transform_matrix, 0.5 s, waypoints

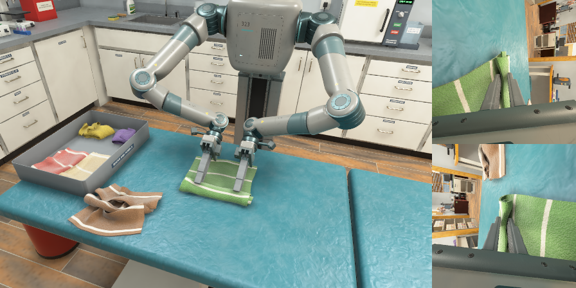R 629 -79 29, 87 0 -50, -50 0 -87, 17. L 621 65 29, 86 -1 -51, 51 0 86, 17. Base. Camera 1355 207 724, -79 -24 -56, -31 95 3
right matrix: 0.000 -0.498 0.867 0.629 -1.000 -0.002 -0.001 -0.079 0.003 -0.867 -0.498 0.029; gripper: 0.017
left matrix: 0.008 0.506 0.863 0.621 1.000 -0.003 -0.007 0.065 -0.001 0.863 -0.506 0.029; gripper: 0.017
base: 0.000 0.000 0.000

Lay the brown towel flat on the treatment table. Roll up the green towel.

right matrix: -0.001 -0.514 0.858 0.614 -1.000 -0.008 -0.005 -0.079 0.010 -0.858 -0.513 0.030
left matrix: 0.008 0.517 0.856 0.607 1.000 -0.002 -0.008 0.066 -0.002 0.856 -0.517 0.030
